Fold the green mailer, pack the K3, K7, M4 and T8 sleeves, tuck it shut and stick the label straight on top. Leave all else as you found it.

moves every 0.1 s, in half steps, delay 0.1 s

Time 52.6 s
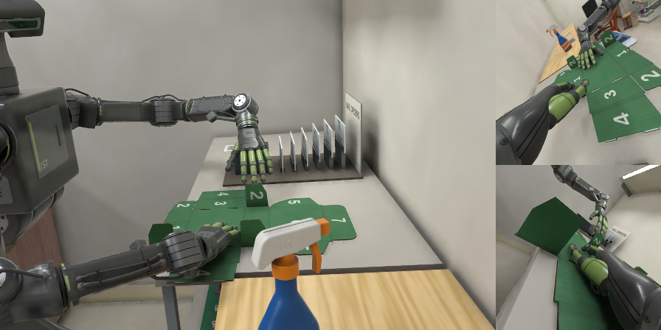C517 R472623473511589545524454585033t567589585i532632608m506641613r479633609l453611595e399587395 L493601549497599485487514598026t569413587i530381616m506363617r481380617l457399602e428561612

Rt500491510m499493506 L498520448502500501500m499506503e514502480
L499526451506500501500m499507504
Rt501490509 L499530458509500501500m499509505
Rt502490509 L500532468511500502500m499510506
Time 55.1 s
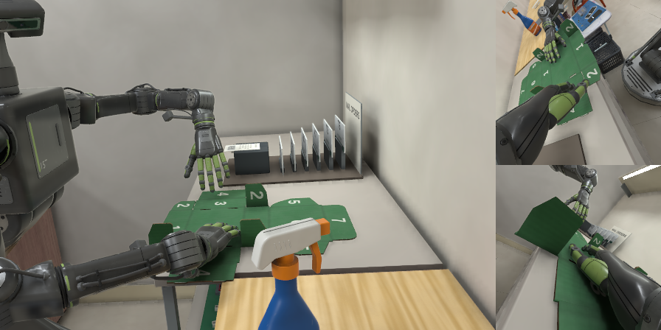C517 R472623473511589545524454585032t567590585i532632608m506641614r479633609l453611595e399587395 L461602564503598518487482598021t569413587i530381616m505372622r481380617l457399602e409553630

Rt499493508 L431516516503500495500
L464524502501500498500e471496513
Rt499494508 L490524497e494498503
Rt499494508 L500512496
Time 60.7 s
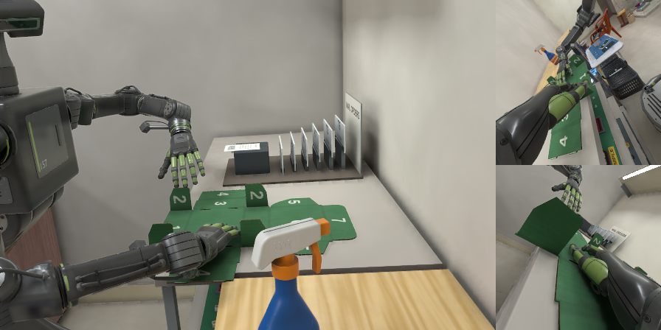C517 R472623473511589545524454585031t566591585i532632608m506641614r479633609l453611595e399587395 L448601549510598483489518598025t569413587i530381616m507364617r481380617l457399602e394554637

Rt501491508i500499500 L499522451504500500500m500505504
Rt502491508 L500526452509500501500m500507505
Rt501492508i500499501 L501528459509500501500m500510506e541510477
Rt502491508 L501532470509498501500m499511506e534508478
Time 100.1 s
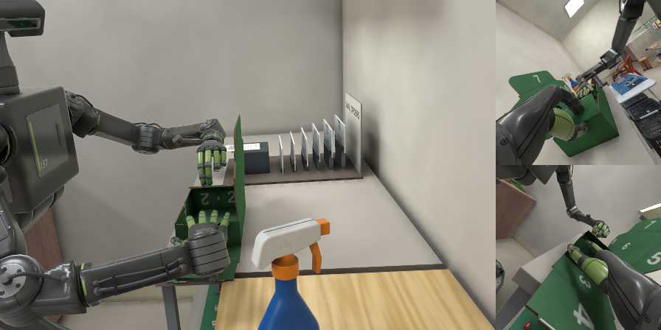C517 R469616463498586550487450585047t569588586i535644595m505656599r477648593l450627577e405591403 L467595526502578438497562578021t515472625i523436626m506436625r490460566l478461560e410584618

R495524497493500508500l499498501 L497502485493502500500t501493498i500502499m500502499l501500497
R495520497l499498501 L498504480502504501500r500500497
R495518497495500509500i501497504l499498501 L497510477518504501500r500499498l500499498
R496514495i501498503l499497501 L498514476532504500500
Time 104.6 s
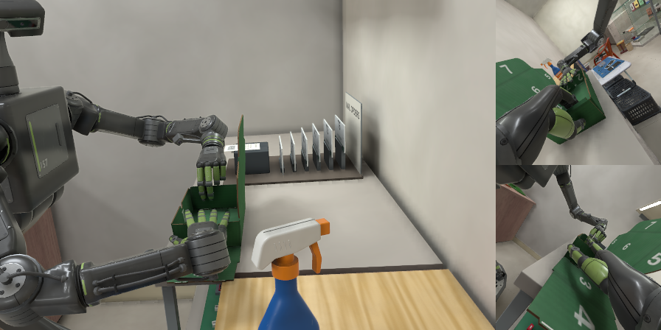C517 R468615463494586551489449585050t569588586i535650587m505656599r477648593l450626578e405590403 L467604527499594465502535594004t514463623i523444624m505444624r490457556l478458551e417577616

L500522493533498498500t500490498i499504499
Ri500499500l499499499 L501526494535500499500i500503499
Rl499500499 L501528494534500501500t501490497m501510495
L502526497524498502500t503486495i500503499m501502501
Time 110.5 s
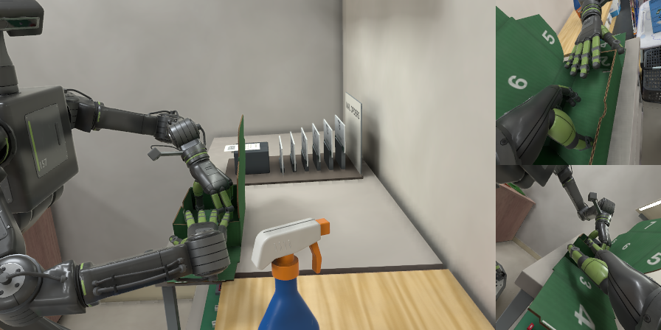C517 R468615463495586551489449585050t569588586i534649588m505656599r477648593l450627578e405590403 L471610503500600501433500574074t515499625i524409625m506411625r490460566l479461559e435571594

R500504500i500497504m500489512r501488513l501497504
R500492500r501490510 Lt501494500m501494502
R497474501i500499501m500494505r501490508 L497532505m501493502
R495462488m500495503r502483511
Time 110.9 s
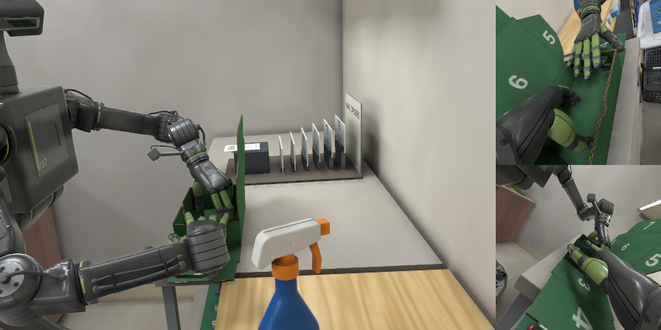C517 R467614463494587550490450586041t569588586i534645595m505642614r478636606l451623584e405590402 L471610504501600500433500574074t515499624i524409625m506411625r490460566l479461559e435571595

R494464459m500494503r501493505 L495530504t501493501
R492478433m500493503r501491506 Lm501492502
R494492418m500493503r501495503 Lt501493501
R493498413t499500500i500501498m500507493r501497502l500501498
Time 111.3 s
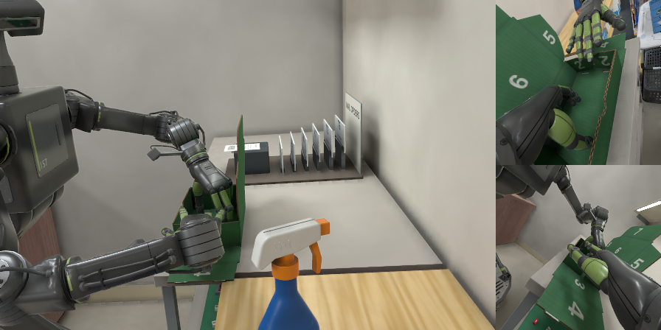C517 R466607453493587549490450586035t569588586i534644596m505631622r480623615l451622585e404586398 L471610504501600500433500574074t515498624i524409625m507410625r490460566l479461559e435571595

R494500411t497502500i500499501m500498500r501496502l500500499 L498528503t501493501
R495498425t496503499i500497503m500491505r501491504l500499502e493478480
R497498461t495504499i500497503m500486508r501490504l500499501 Lt501493501m500492502
R501500491i500498502m500488505r501489504l500498502 Lt501492501m500491502
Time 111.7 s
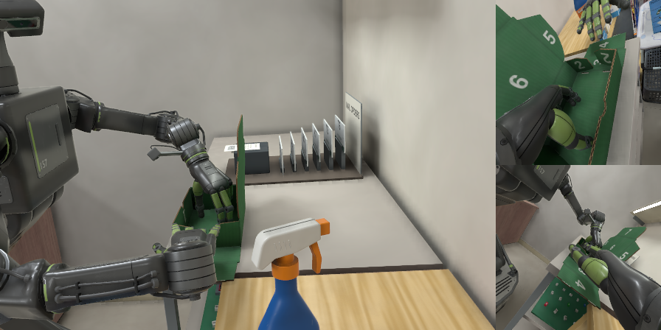C517 R464607435493587550490450586028t566590586i534639602m505626623r481615619l452620587e401582394 L471610504501600500433500574074t515498624i524409625m507411625r490460566l479461559e435571595

Rt497502499i499499501m500490503r501489503l501497503
Ri499499500m500489503r501489503l501496504
Ri500499500m500488503r501489502l502495504
Rt498501499i500499500m500488503r501489502l502495505 Lm501491501
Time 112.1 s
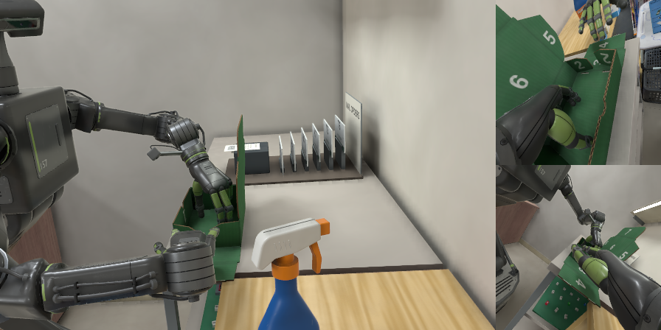C517 R464607435493587549490450586017t562593585i532635606m505614628r482602623l452617590e401582393 L471610504501600500433500574073t515498625i524409625m506410626r490460566l479461559e435571595

Ri500500499m500488502r501490501l502494505 Lt501492500
R501498503i500501498m500490501r501491501l501494505 Lm501490501
Rt506496502i500500499m500514496r499513497l501493504
Rt508495503i499490505m500527493r497527493l502492505 Lm500490501
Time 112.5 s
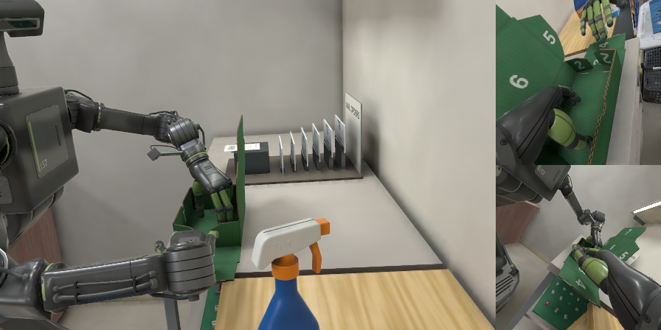C517 R464607436493587549490450586006t560593584i532630610m505598631r484589625l455609597e401582393 L471610504501600500433500574073t515498624i524409625m507410625r490460566l479461559e435571595

Rt507495502m500526492r497525493
Ri499493503r498516495l501497502 Lt501492501
R491502504496510500500i499497501
R477504508488522500500
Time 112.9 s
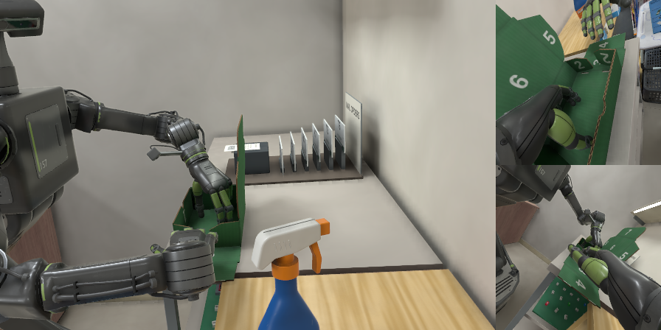C517 R464607436493587549491451586021t568588586i531621615m505627623r481619618l457602601e401582393 L471610504501600500433500574073t515497624i524409625m506410625r490460566l479461559e435571595

R468504511484528500500 Lm500490501
R468502516485530498500
R470502520487530499500
R474502524487528499500 Lm501489501
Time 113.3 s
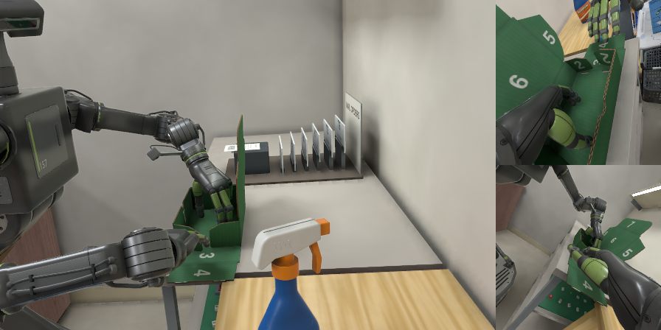C517 R457608438503592539509461591021t569588586i530619616m505627622r480620617l457602601e387579385 L471610504500600500433500574073t515497624i524409625m506410625r490460566l479461559e435571595

R489504531490518501500
R505502535497508501500
R516502537500504500500
R517502531
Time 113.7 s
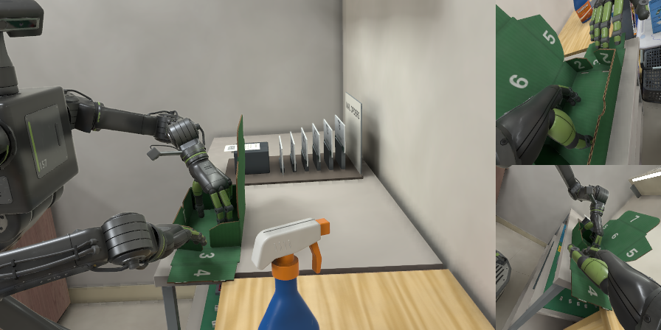C517 R455608443507594533520466592021t569588586i530619616m505627622r480620617l457602601e380576382 L471610504500600500433500574073t515497625i524409625m506409625r490460566l479461559e435571595

R514502527
R514500524
R512500523
R510500522 Lm500491501
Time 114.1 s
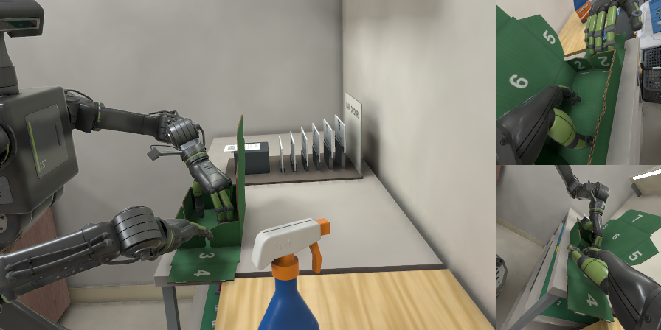C517 R458608450508594533521466592021t569588586i530619616m505627622r480620617l457602601e384579384 L471610504500600500433500574074t515497625i524409625m506408625r490460566l479461559e435571595

R508500514 Lm500492501
R505500507 Lm500493501
hold
Lt502492500m500494501
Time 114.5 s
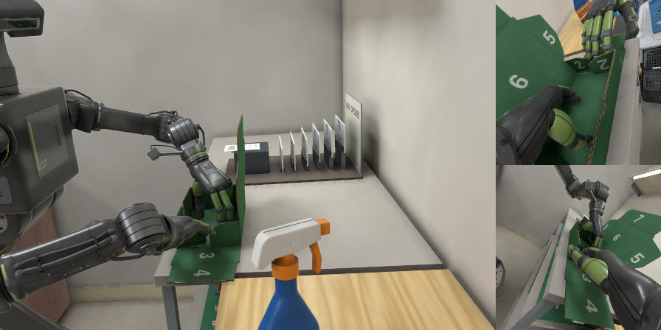C517 R459608452508594533521466592021t569588586i530619616m505627622r480620617l457602601e385580385 L471610504500600500433500574074t515497625i524409625m506407625r490460566l479461559e435571595

R502500497i501501500
R502498469
R500494433 Lm501495501
R495498409504500500500
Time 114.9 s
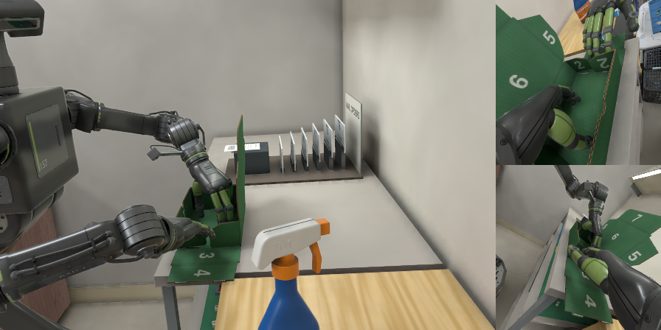C517 R459608448508594533521466592021t569588586i531620616m505627622r480620617l457602601e385579385 L471610504501600500433500575074t515497624i524409625m506407625r490460566l479461559e435571595

R494508402508500498500e471476483
R494516399513500498500 Lm500496502
R493518401514500496500
R495532414513500498500
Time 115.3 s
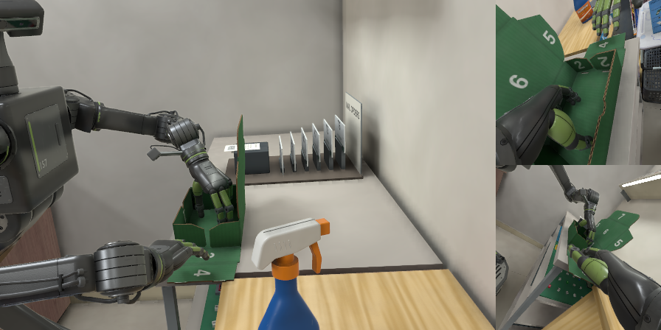C517 R457610427509591540520459589021t569588586i531620616m505627622r480620617l457602601e378575381 L471610504501600500433500574075t515498624i524409625m506408625r490460566l479461559e435571595

R497546433510500499500 Lm500496502
R500560463 Lt502490501m500497501
R501568491
R503556515
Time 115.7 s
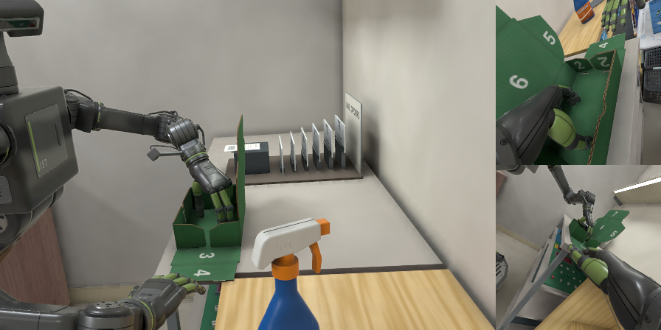C517 R456620415511588546519453586021t569588586i531620616m505627622r480620617l457602601e378579383 L471610504501600500433501575075t515498624i524409625m506408625r490460566l479461559e435571595

R504532533 Lm501497501
R506506534
R504486525e499492495 Lm501498501
R504472514e498486492 Lt501489501
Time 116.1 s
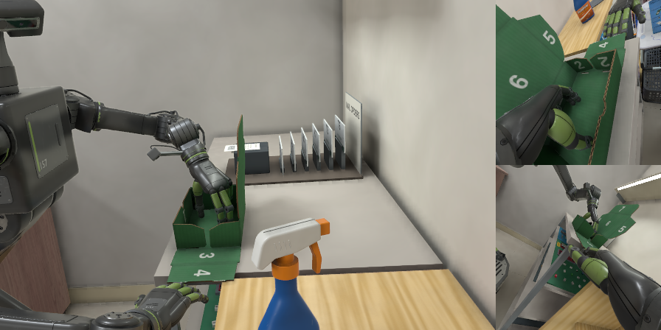C517 R456625420511588545520453586021t569588586i531620616m505627622r480620617l457602601e378583385 L471610504501600500433500575075t515498624i524409625m506408625r490460566l479461559e435571595

R504466509e498484492
R504460509e496482491
R505454512e499482490
R506450517e498482492 Lm500499502
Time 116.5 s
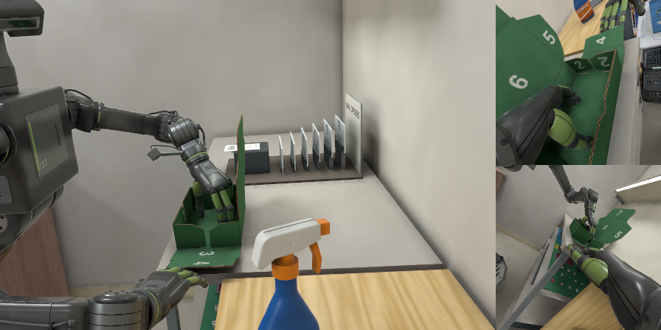C517 R456618422511589545520454586021t569588586i531620616m505627623r480620617l457602601e377579383 L471610504500600500433500574075t515498624i524409625m506408625r490460566l479461559e435571595

R508450523e501484494 Lt501488501
R506452529e503486495
R507456532e505490496
R507458536m501502499e506492497 Lm500499501
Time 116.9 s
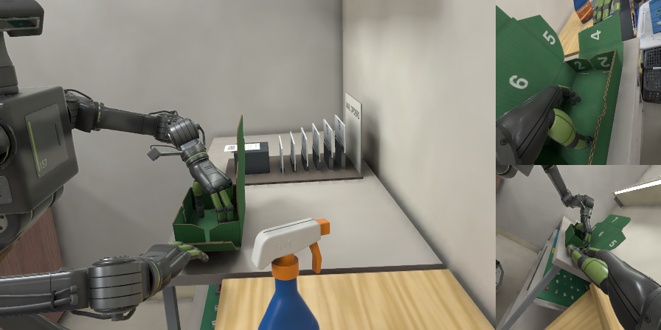C517 R457607427511589545520454586020t569588586i531620616m505626623r480620617l457602601e378576381 L471610504501600500433500574074t515498625i524409625m506408625r490460566l479461559e435571595

R507462539e507494500 L498530503t502488500m501500501
R508466542e511496502
R509470544 L498528503
R508474546m499503499 Lt502487500
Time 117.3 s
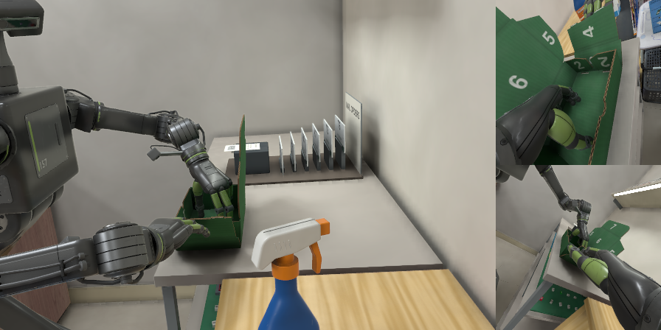C517 R458599435511589545520454586021t569588586i531620616m507626623r480620617l457602601e379574381 L471610504501600500433500574075t515498624i524409625m506408625r490460566l479461559e435571595

R508476551
R508482553 Lm500501501
R508490553m499502499
R510496554500498500500 Lt502486500
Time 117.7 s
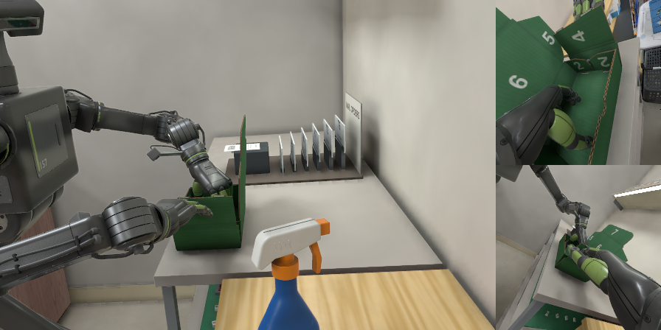C517 R459595446511589545519454586021t569588586i531620616m506628623r480620617l457602601e383576382 L471610504501600500433500574075t515498624i524409625m506408625r490460566l479461559e435571595

R512500555500496500500 Lt502486501
R515504557500496500500 Lm500502502
R516508556500496500500m499501499
R510506538500496500500
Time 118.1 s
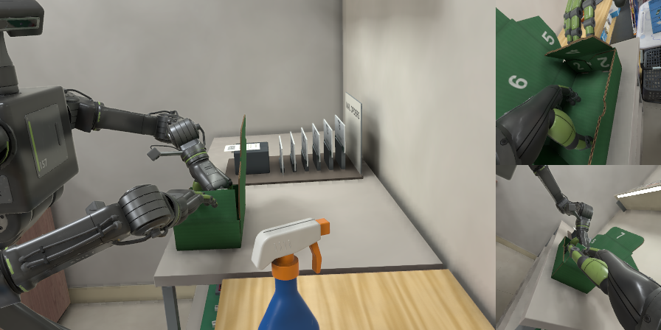C517 R462595458510588546517453587021t569588586i531620616m505628623r480620617l457602601e389579386 L471610504501600500433500575074t515498624i524409625m506408625r490460566l479461559e435571595

R506502517 Lm501502501
R502502504
Rm501500500e500494496
Lt501491500
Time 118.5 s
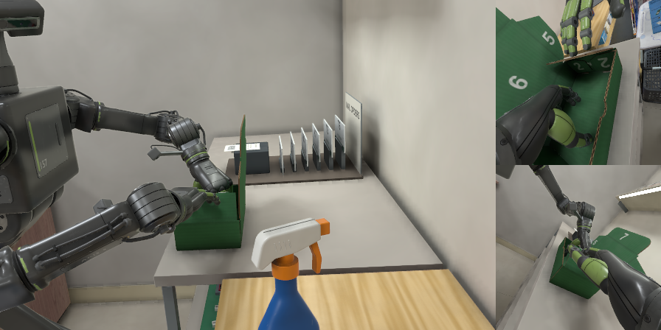C517 R462595461509588546516453587022t569588586i531620616m505629622r480620617l457602601e392582388 L471610504500600500433500575070t515494625i524409625m506409626r490460566l479461559e435571595

Rm501499501 Lt502493500
R501500503 Lt502495500
Lt502497501
Rt502497502i499499501m501499501 Lt502498501
Rt507481512i497496503m501495502r501494502l500498501 Lt502499501
Rt497450530i495491506m501491503r504458503l506479505 Lt502500500
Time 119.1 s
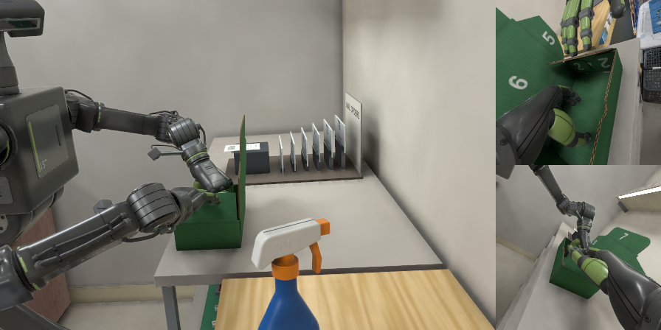C517 R462595461509588546516453587022t569587587i531620616m505629622r480620617l457602601e391581388 L471610503500600501433500574067t515492625i524409625m506410626r490460566l479461559e435571595

Rt467422536i495490506m501482503r509425477l517449493 Lt502501500
Rt447425524i496490505r508434449l520444470 Lt502502500
Rt454453509m501488502r506467452l512463456 Lt502502500
Rt476474497m500490501r501494475l507489467 Lt502503500m500499501
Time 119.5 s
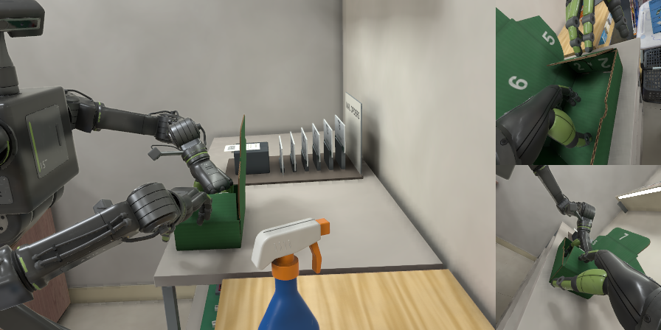C517 R462595461509588546516453587074t555525623i526610622m506617624r486555608l471562601e391581388 L471610503500600500433500575068t515492625i524409625m506410625r490460566l479461559e435571595

Rt488489497m500490501r500499493l504500486 Lt502504500
Rm500491500r500501495l501501496 Lt502505500m500499500
Rt496502501i500498501m500493501l501500498 Lm500498500
R507500511500500500500t499513501i500484501m500485500 Lt503506500
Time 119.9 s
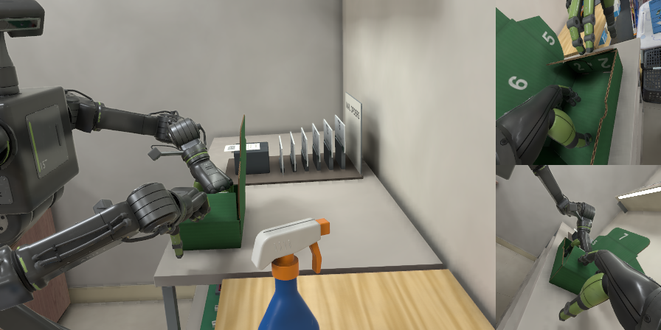C517 R462595461509588546516453587096t516488623i524606624m506607625r490539568l479539561e391581388 L471610503500600500433500575068t515493624i524409625m506411625r490460566l479461559e435571595

R517496522504498500500t499512501i500485501m500486501 Lt503507500
R517496526507498500500t500512500i500488500m500487500 Lt503508500m500497501
R510498522505498499500t500510500i499488500m500488500 Lt503509500
R503498518505498499500t500511500i499487500m500488500 Lt503509500
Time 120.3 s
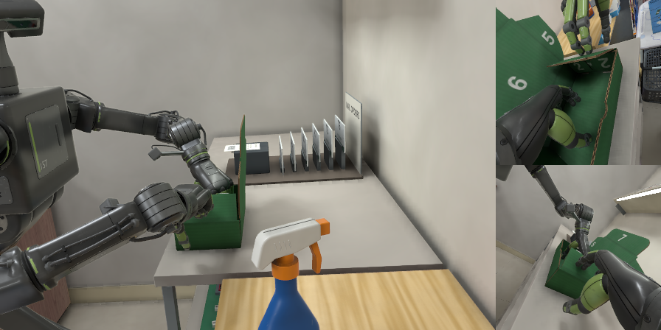C517 R464595464509586550515450585075t515502625i525591625m506591625r490540566l479539560e394583390 L471610503500600501433499575068t515493624i524409625m506411625r490460566l479461559e435571594

R502498517507498500500t500512500i499488500m500488500 Lt503510500
R502500517507498500500t500510500i500488500m500488500 Lt503511499m500496501
R500502516505498499500t500510500i500488500m500488500
R498502515505498499500t500509500i500488500m500488500 Lt503512499m500495501
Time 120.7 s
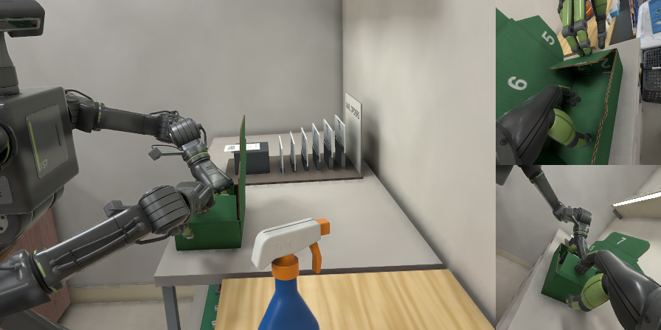C517 R465594467509583555513445582047t515515625i524579626m506576625r490540566l479539560e395585392 L472610503500600501433499575068t515493625i524409625m506411625r490460566l479461559e435571594

R498502515505498499500t500510500i500488500m500495500 Lt503512499
R499502513507498500500t500509500i500494500m500495500 Lt503513499m500494501
R499502513507498500500t500505499i500495499 Lt503511499
R501502514505498499500t500503499i500496499 Lt502508499m501494501
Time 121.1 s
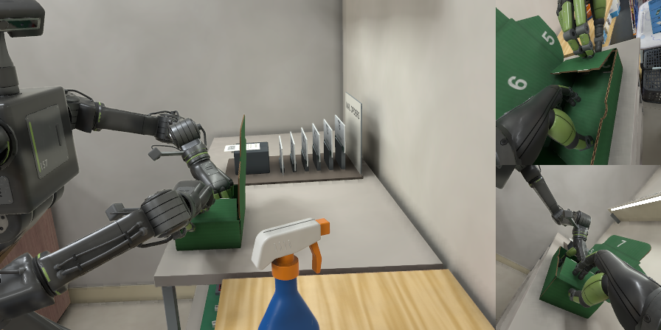C517 R465594470509580559512440579024t515527625i524566626m506566625r490540566l479539560e395587393 L471610503500600500433500575075t516499624i524409625m506410625r490460566l479461559e435571595

R500502516505496499500t500507498i500495499m500497499r500500498l500501498 L493528508t501505500
R500502516507496500500t500507498r500500497 Lt500500501i499501501m500498502
R500504521507498500500l500500498 L494528506t499489502i499504501m500502501r500500499l500500499
R500506523496496500500r500501498l500500498 Lt499480501i499508500m500506500r500500497l500500497
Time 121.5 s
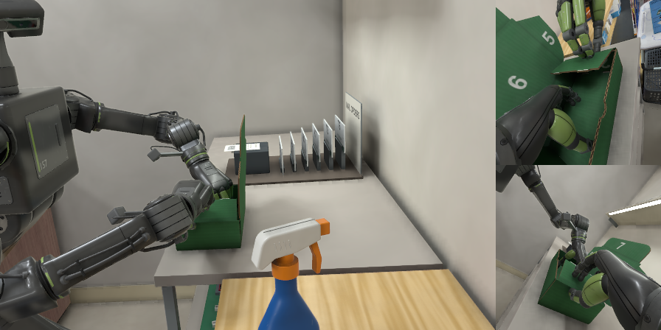C517 R465593472508577563510437577021t515526624i524562625m506561624r490540564l479540558e395589395 L471610503501600500433501574081t517506624i524409625m506410624r490460566l479461559e435571595

R499510525477496503500 Lt500468500i499513500m500511499
R499514525467496504500 Lt501455497i499519500m500517498r500500497l501500497
R500518523465496505500 Lt502462497i500515500m500511499r500500497
R501520522464496507500 Lt502475498i500507500m500500501l501499498
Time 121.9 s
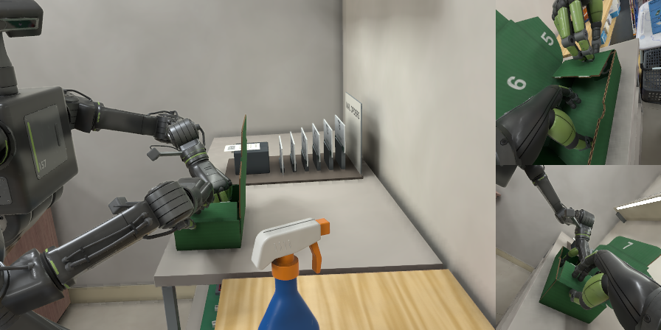C517 R464594473507585552509447584021t513525624i523561625m506561624r490541562l478540556e399586395 L470610503500600500433500574063t514496625i523415625m506421624r490460563l479460556e435571595

R502522520464496507500 Lt501490499i500498500m501493502r500500497l500500498
R502524517465496505500e536472509 L502530504t501500500i500495500m501491501l500500498
R501526514463496504500 L501528505t500506501i500493501m500492501r500499497l500500498
R500532512460498505500 Lt500508501i500492500m500494500l500499498
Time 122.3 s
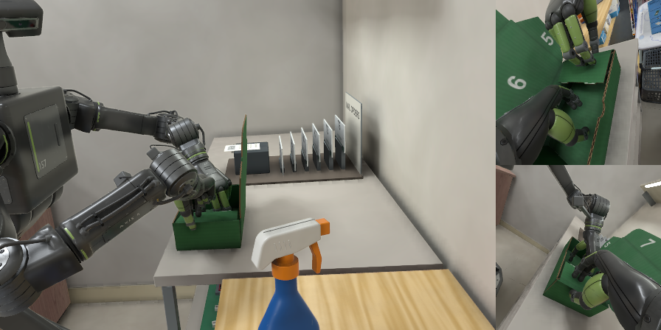C517 R464595474504596528509471595021t513524624i524560624m506560623r490541562l478540556e407579396 L470610503500600500433500575046t515481624i523421625m506419625r490460559l479460554e435571595

R500540507459498506500t502513498 Lt500510501i501491500m500496500l500499499
R501546503459498506500 L501530505t500512501m500497500r499499501l500499501
R501552498462500506500t503516497i500499501m500501501r500500499 Lt499512501i500496500m500497500r499499502l500500502
R501558491470500504500t502513498i500501502m500503502 Lt499513500r500500503l500501503
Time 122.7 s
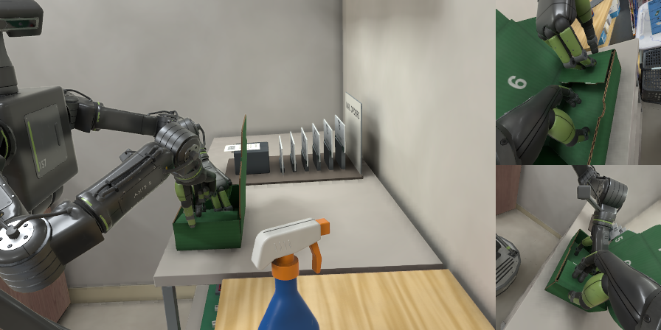C517 R464594475502600504508496600022t513522625i523559622m506558622r490541562l478540556e416573400 L471610503500600500433500575054t516482624i524413625m506413625r490459558l479459552e435571595

R500562484 Lt499513501i500498500r500500503l501501503
R506502497502500501500 L505502499t499514501r500501503l501501503
R506502497502500501500 Lr500500503
Rt501508498m500501501
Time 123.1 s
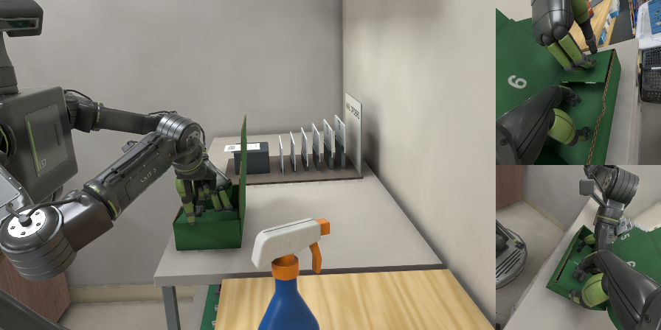C517 R464594475502600495508505600019t514525625i523559622m506558622r490541562l478540556e418571402 L470610504499600500433499575056t516482624i524411625m506411625r490459561l479460555e435571594

Rt500507498m500499499 Lr500500501l500500501
R498510503t500507499i500498500m500498500
Rt500508498m500498499r500500499l501500499
Rt500509498i499497499m500498499l501501499
